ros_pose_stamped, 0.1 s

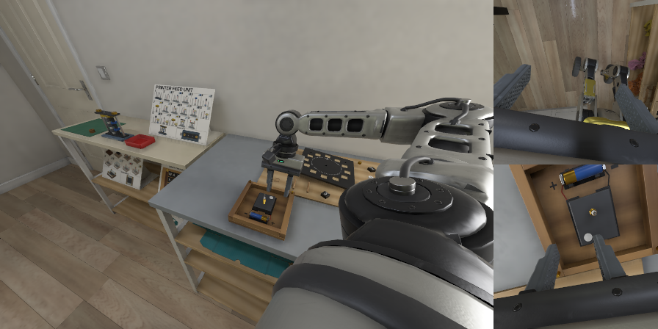R 277 -418 70, -6 18 -98, 97 26 -2, 45. L 360 279 317, 0 0 -100, 0 -100 0, 110. Base. Head -49 34. Camera 98 -66 428, 54 -62 -57, -75 -66 0
right_pose: {position: {x: 0.2766, y: -0.4178, z: 0.0702}, orientation: {x: -0.606, y: -0.790, z: -0.050, w: 0.079}}
right_gripper: {position: 0.0447}
left_pose: {position: {x: 0.3598, y: 0.2794, z: 0.3169}, orientation: {x: -1.000, y: 0.000, z: 0.000, w: 0.000}}
left_gripper: {position: 0.1100}
base: {forward: 0.0000, left: 0.0000, turn_left: 0.000}
head: {pan: -0.851, tilt: 0.601}

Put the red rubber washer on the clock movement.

right_pose: {position: {x: 0.2406, y: -0.4680, z: 0.0722}, orientation: {x: -0.653, y: -0.753, z: -0.040, w: 0.070}}
right_gripper: {position: 0.0326}
left_pose: {position: {x: 0.3597, y: 0.2793, z: 0.3170}, orientation: {x: -1.000, y: -0.001, z: 0.000, w: 0.000}}
